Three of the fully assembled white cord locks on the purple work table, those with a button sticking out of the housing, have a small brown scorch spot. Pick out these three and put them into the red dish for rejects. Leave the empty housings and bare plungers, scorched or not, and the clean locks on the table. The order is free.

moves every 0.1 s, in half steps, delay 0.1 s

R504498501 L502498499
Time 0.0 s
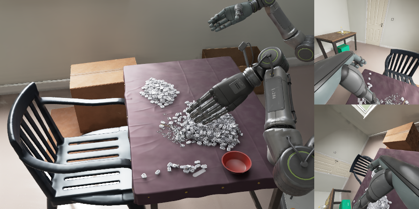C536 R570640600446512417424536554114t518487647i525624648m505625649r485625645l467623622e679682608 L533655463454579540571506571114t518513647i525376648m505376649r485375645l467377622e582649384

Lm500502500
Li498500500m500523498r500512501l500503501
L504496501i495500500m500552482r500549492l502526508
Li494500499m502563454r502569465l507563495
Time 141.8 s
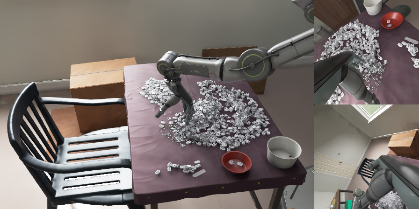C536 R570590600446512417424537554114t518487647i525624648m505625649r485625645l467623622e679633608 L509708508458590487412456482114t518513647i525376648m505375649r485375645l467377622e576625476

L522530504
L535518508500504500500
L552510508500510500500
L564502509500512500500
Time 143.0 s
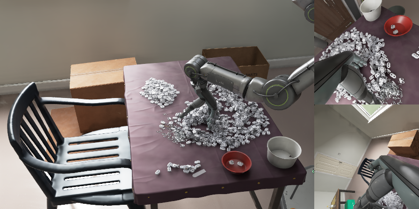C536 R570590600446512417424537554114t518487647i525624648m505625649r485625645l467623622e679633608 L536712510456590494410456496114t518513647i525376648m505376649r485375645l467377622e599649465

L569496482498504499500
L568498477
L565496476
L554486478
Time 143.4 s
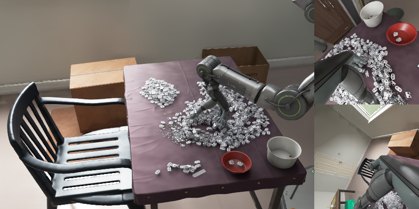C536 R570590600446512417424537554114t518487647i525624648m505625649r485625645l467623622e679633608 L547712507456590495410456498114t518513647i525376648m505375649r485375645l467377622e609656461

L542472484
L522456494500498500500
L508444502501492498500
L491438510504482495500
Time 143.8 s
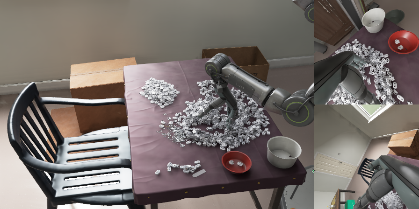C536 R570590600446512417424537554114t518487647i525624648m505625649r485625645l467623622e679633608 L552706506456590494410456497114t518513647i525376648m505375649r485374645l467377622e612658458

L483440516505470489500
L478448519506462485500
L475454522509458484500
L475462524509458484500
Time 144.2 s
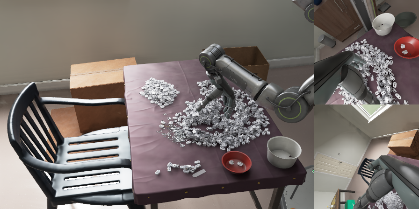C536 R570590600446512417424537554114t518487647i525624648m505625649r485625645l467623622e679633608 L549697509464593490410463477114t518513647i525376648m505375649r485374645l467377622e603653458

L474466526508458486500
L472470527508458486500
L469474531508460486500
L466478532508462486500
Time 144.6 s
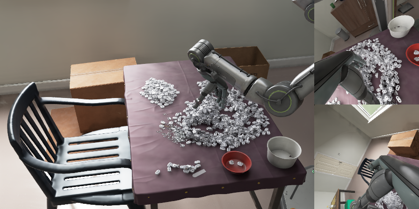C536 R570590600446512417424537554114t518487647i525624648m505625649r485625645l467623622e679633608 L544692513476596487416472454114t518513647i525376648m505375649r485374645l467377622e594647459

L466484532507468489500
L472488527506478493500
L480492521
L490494512
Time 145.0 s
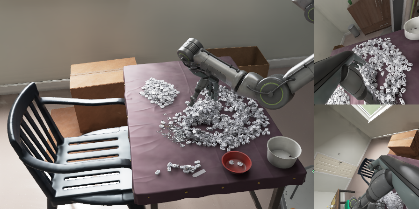C536 R570590600446512417424537554114t518487647i525624648m505625649r485625645l467623622e679633608 L539691518483598487422479441114t518513647i525376648m505375649r485374645l467377622e589642461

hold
L501496502
L502498501500500500500
hold
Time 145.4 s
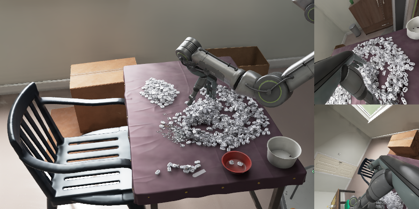C536 R570590600446512417424537554114t518487647i525624648m505625649r485625645l467623622e679633608 L538690519483598487422479441114t518513647i525376648m505375649r485374645l467377622e588641462

hold
hold
hold
hold
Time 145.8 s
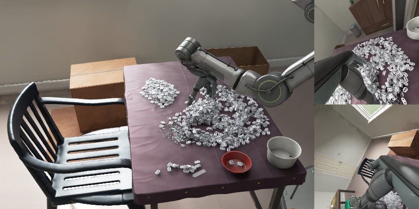C536 R570590600446512417424537554114t518487647i525624648m505625649r485625645l467623622e679633608 L538691519483598487422479441114t518513647i525376648m505375649r485374645l467377622e588641462

hold
hold
hold
hold
